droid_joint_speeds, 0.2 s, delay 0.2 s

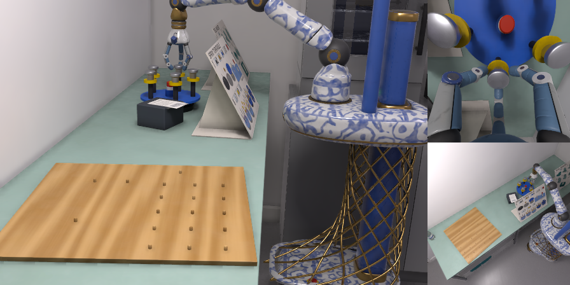R joints 6 51 -10 51 8 79 17, 658 -107 150, 0 1 -100, 86 -51 0, 43, tips 0 -30 146, 25 14 146, -26 15 146. Torso joints 583. Base. Camera 253 1959 530, 12 -94 -32, -99 -13 2

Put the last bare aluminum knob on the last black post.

[0.00, -0.01, 0.00, -0.04, 0.00, 0.05, 0.00, 0.60, 0.000, 0.000, 0.000, 0.000, 0.000, 0.000, 0.000, 0.000, 0.000, 0.000, 0.000, 0.000, 0.00]
